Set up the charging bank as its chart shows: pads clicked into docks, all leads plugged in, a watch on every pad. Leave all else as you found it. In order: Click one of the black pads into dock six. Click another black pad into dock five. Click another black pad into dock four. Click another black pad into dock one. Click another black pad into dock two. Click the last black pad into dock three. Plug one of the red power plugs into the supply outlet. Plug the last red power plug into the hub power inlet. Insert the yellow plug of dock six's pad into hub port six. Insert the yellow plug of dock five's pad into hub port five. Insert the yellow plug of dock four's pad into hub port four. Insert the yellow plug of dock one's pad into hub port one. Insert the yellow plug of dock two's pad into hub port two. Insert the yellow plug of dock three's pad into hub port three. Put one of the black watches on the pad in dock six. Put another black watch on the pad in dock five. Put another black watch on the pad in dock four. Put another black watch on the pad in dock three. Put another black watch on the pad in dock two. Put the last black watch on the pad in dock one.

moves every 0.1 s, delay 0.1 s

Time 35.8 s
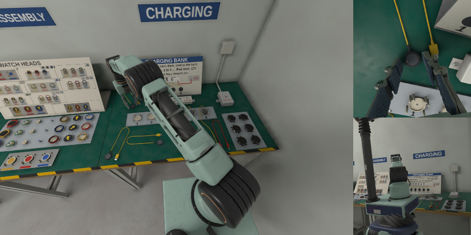C553 R428656394500600500581500558043e478560327

hold
R500502500
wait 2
R500499500
R500497500501499500490
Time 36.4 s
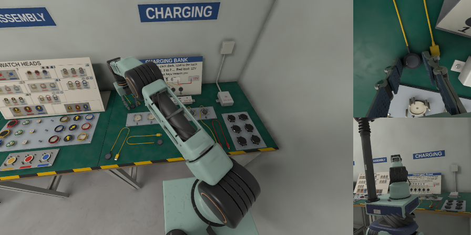C553 R428658394500600500581500558042e478561327

R500497500501499500485
R500498500500500500500
hold
hold
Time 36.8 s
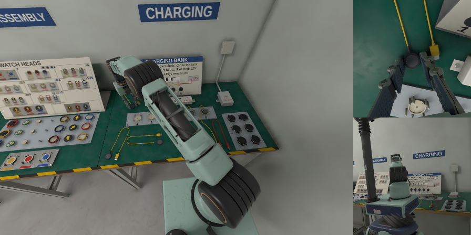C553 R428657394500600500581500559033e478560327

R500500500500500500494
hold
hold
R500489500
R501479498500502500500
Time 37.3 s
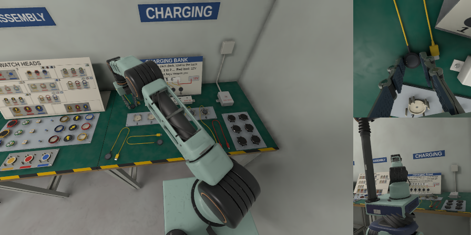C553 R428657394500600500581500559032e478560327

R506475488500507500500
R512479477500513500500
R516487468500519500500
R519496463499522500500
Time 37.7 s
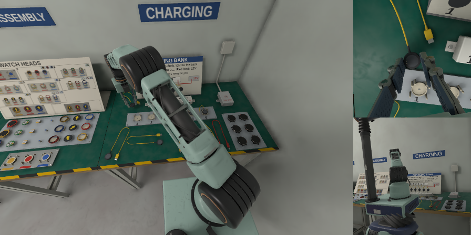C553 R431648387499600501588500547032e480548322

R519501463499521499500
R518501466499520499500
R513501474499516499500
R509501482499511500500
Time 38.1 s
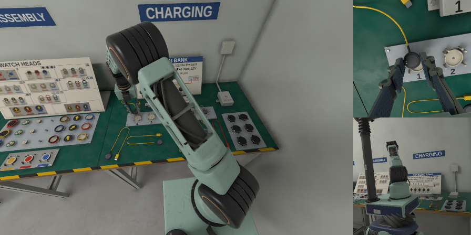C553 R439648372500600501599500517032e482533311

R504500491
R502500497
R500500500500500499500
R500500501
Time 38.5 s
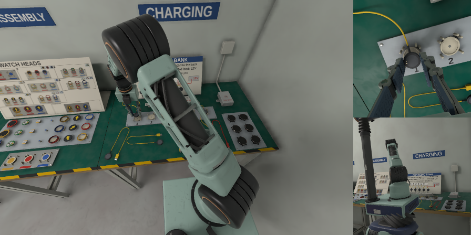C553 R441648368500600500599500510032e483530308

hold
hold
hold
R500507499
R500514498
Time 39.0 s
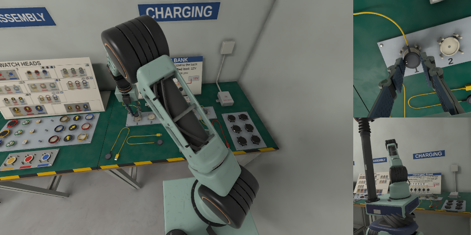C553 R441648368500600500599500510032e483530308

R500515498
R500511499
R500509500
R501509499
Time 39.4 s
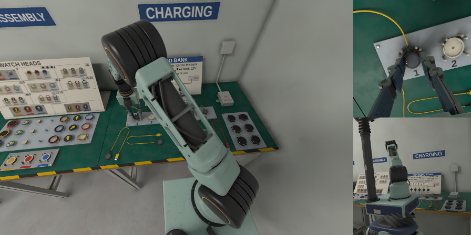C553 R441653368501600500599499510032e482532310

R501509498
R501512498
R501513498
hold
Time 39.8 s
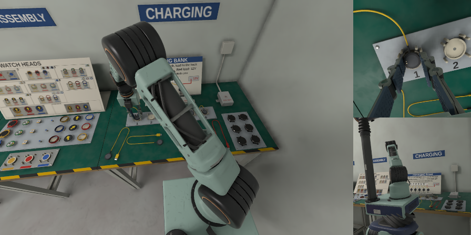C553 R440655368500600501599500510032e481533310

hold
R501507499
R500503500499500499510
R500502500500500500509
R500502500500500500500
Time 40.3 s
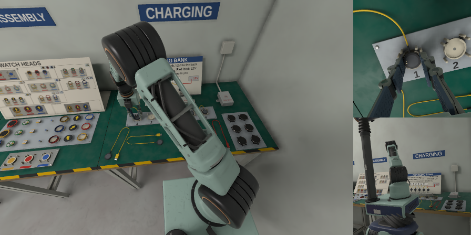C553 R441655368500600501599500510033e481533310

hold
hold
hold
R500488500
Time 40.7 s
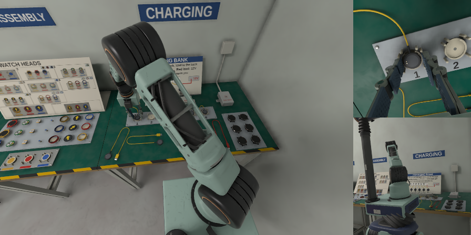C553 R441655368500600501599500510041e481533310

R499476497500501500504
R493471486500502500500
R487476472500503500500
R482484462500505500500
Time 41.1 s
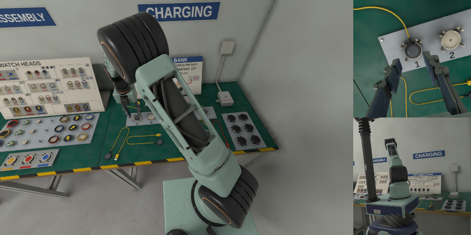C553 R439646364500600501600500508046e483529306

R481492457500506500500
R479498454499506500500
R479500453499505500500
R480502455500505500500
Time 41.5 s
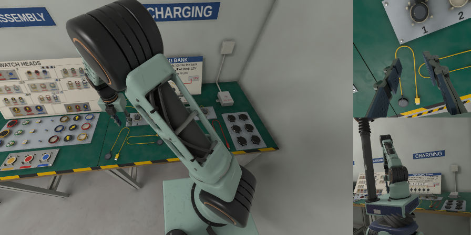C553 R430642345500600501600500500046e481523295

R480504455500506500500
R479507455499506501500
R480509456499506501500
R481509457499506500500
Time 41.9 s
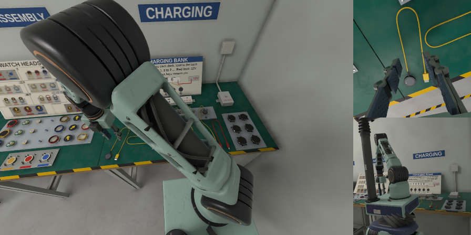C553 R421645325500600501600500491046e478521285

R482509459500505500500e488504478
R486508468500504500500
R490505477
R495502490
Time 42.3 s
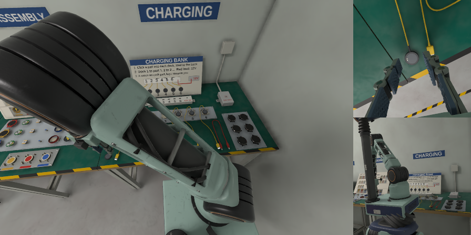C553 R415648309500600501599500484046e474522276

R498501497
hold
hold
R500508501500501500493
R501516502
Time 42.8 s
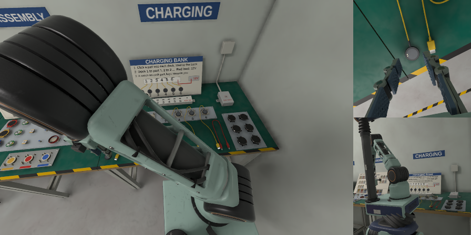C553 R414648308500600501599500484046e473522275

R501518502499500500500
R501513501
R500510500
R499508499
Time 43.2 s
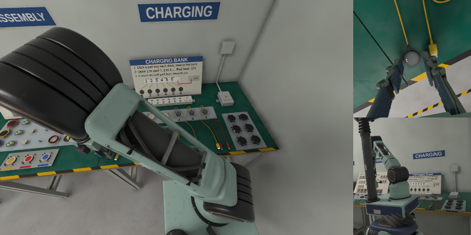C553 R414655308500600500599500483039e470525277

R500505500
hold
hold
R500500500500500500489
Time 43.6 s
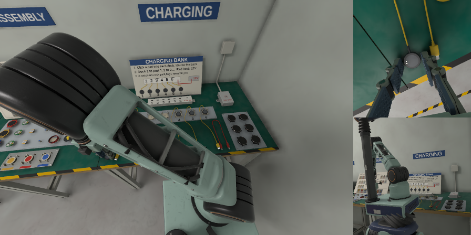C553 R414657308500600500599500483039e469526277

hold
hold
hold
hold
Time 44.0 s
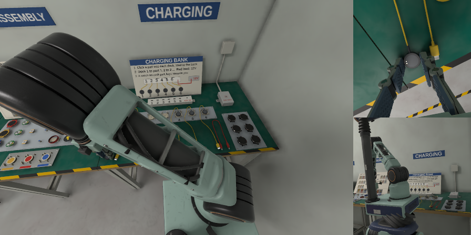C553 R414657308500600500599500483033e469526277

R500500500501500500494
hold
hold
R500487501
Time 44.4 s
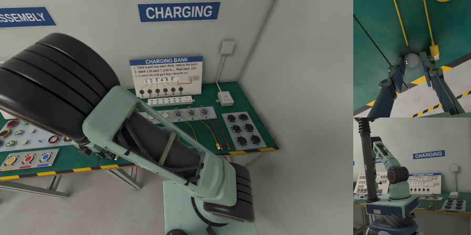C553 R414657308500600501599500483032e469526277

R502475504499499500500
R510474516499498500500
R518483530500497500500
R524491539500496500500
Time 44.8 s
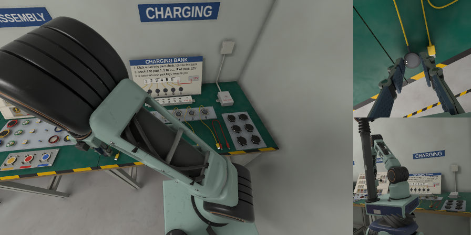C553 R416649311500600500599500485032e473522278

R526498542500495500500
R527502543500495499500
R527502543501495499500
R526501542501495500500
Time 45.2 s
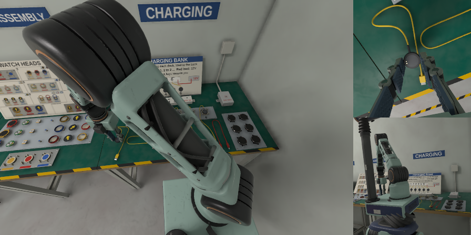C553 R427647329500600500600500492032e479521287

R526501543501495500500
R527502544500495500500
R527502543500495500500
R529501541501495500500
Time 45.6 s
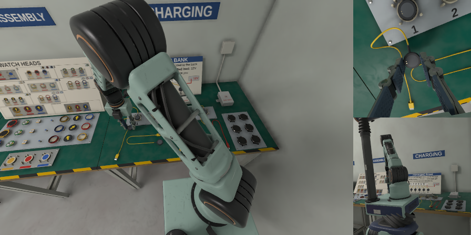C553 R438648348500600500600500499032e483522297

R532500539501495499500
R534499534500496499500
R535499528501496500500
R531499519501496500500
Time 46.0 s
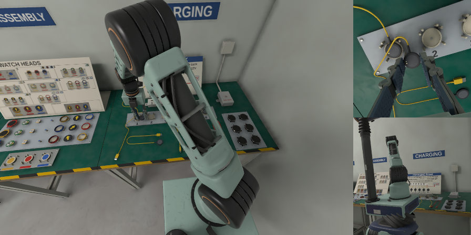C553 R452648364500600500600500507032e489524306

R523499511
R511499505
hold
hold
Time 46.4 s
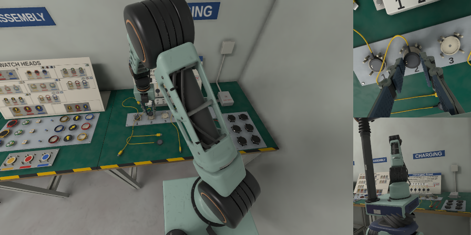C553 R462648370500600501599500510032e494523309

R500500500
hold
hold
R500500500499499500500
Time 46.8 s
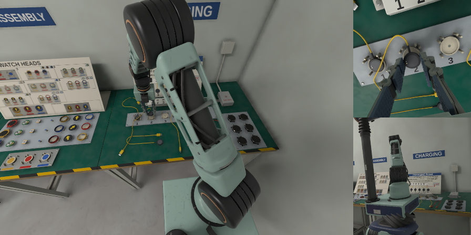C553 R462648370500600501599500510032e494523309

R500501500
R499507500500501500500
R499512499501501500500
R499513499
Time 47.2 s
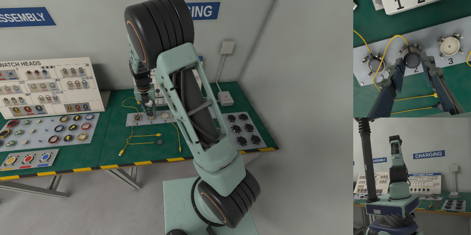C553 R462649370500600500599500510032e493524310

R500511500
R500510500
R501509499
R501509498
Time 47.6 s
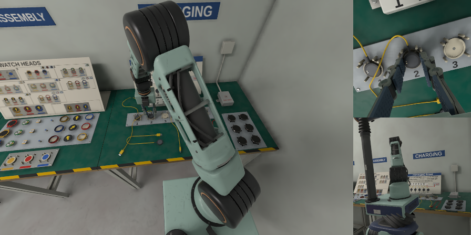C553 R462654370500600501599500510032e492526311

R501511498
R501512498
hold
hold
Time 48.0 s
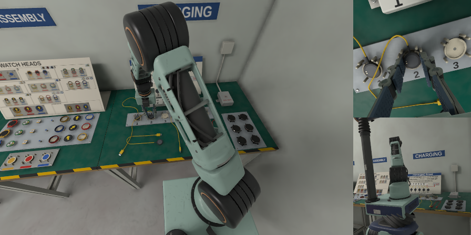C553 R462655371499600502599500510032e492526312

R500507499
R500503500499500500510
R500502500499500500509
hold
hold
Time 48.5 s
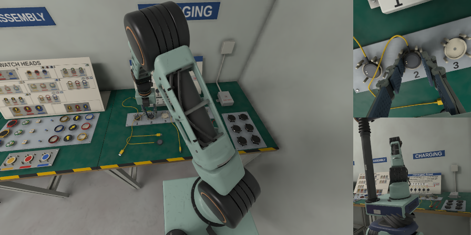C553 R462655370499600501599501510042e492526312

hold
hold
R500488499
R501475497500497500504
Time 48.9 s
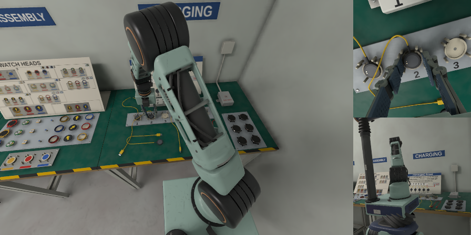C553 R462654370500600500599500510041e492526312

R506470486500485500500e512479481
R511476474500473500500
R513485466500465499500
R515493463500461499500
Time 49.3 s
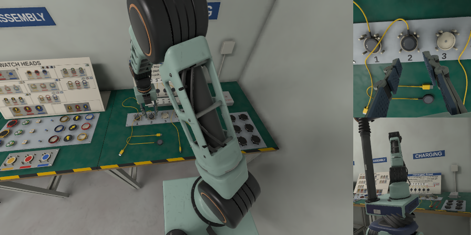C553 R465643362499600501593500538046e498518304

R515500463499461499500
R515503463499461499500
R515506464499461499500
R514508464499461500500
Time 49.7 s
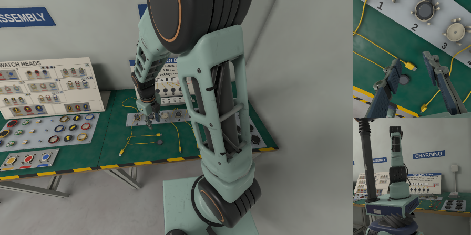C553 R471643346500600501555500583046e506511297

R514509465499462500500
R513509468500465499500
R510509473500471499500
R507507481499480500500
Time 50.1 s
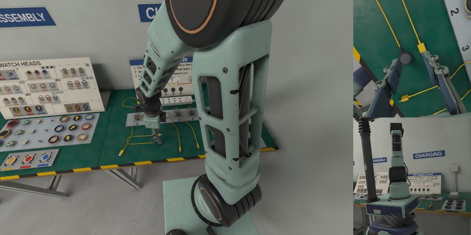C553 R477647331500600501503499600046e512507292

R504503490499489500500
hold
hold
hold
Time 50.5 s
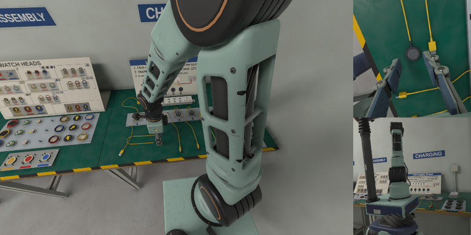C553 R479648327500600500489500599046e514506291

R500509501500503500497
R499517502500505500500
R498518501
R499513501500502500500
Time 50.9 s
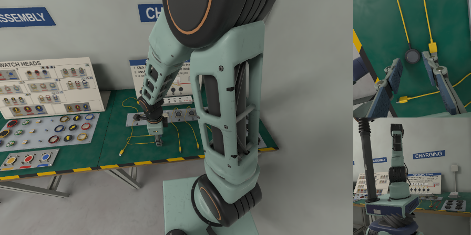C553 R479653328500600500493500600043e512508294

R500510501
R500508500
R500505500
hold
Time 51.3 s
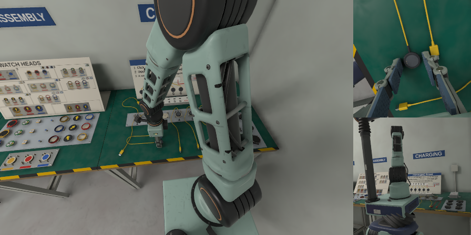C553 R478657328500600500494500600043e509511298

hold
R500500500500500500485
hold
hold
hold
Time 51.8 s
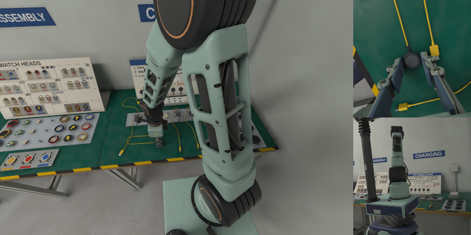C553 R478658328500600500494500600033e508511298

hold
R500500500500500500494
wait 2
R500486501500502500500
R501473505500505500500
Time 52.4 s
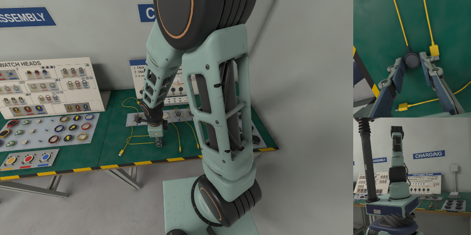C553 R479657328500600500495500600032e509511298

R502474518500517500500
R503484531500529500500
R503493537499535500500
R504498537500536500500
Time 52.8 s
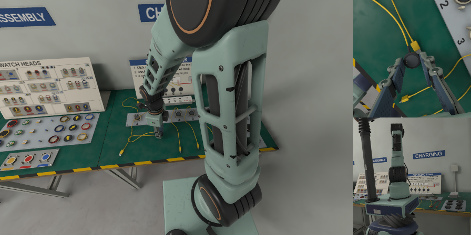C553 R479647337500600500526500597032e512508294

R504501537500536500500
R504501537501536500500
R504501538501536500500
R504501536501536500500
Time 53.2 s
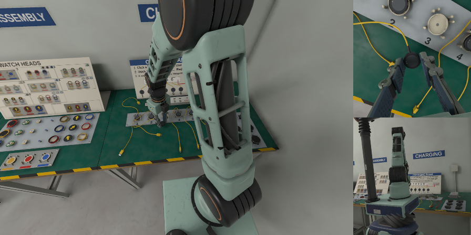C553 R481648354500600499573501568032e509512301

R504501536501535500500
R503501534501533500500
R503501528500527500500
R502501519500519500500e491508507
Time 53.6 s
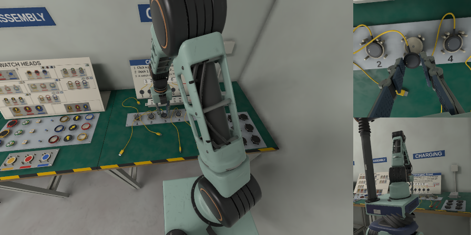C553 R482648369500600500597500524032e504518308

R501500510501510500500
R500500502501503500500
hold
hold
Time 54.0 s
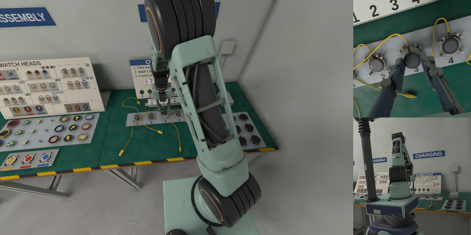C553 R483648372500600500599500510032e502520310

hold
hold
hold
hold
R500506500500501500500
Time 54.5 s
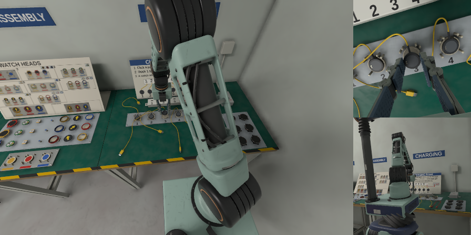C553 R483648372500600500599500511032e502520310

R500513500
R499514500500501500500
R500510500
R500508500
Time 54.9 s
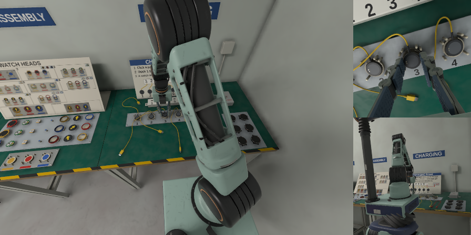C553 R483653372500600500600500509032e501522312

R501509499
R501509499
R501511498
hold
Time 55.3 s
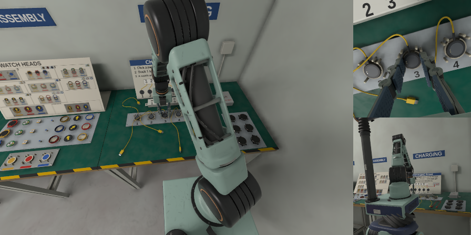C553 R483655373500600501600500509032e500523313

hold
R500506499
R500502500499500500510
R500501500500500500507
hold
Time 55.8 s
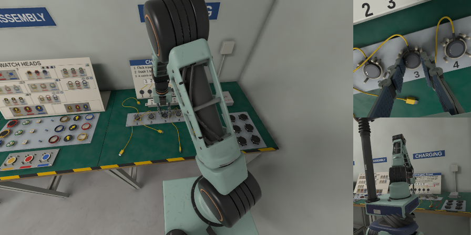C553 R483655373500600500600500509034e501523313

hold
R500500500
R500496500
R500492500500500500474
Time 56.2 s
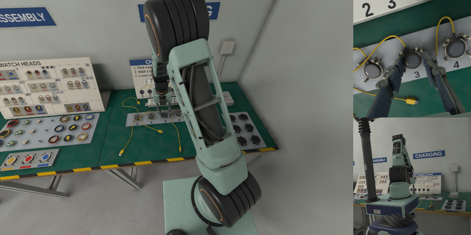C553 R483655372500600500600500509039e500523313

R500493500
hold
hold
hold
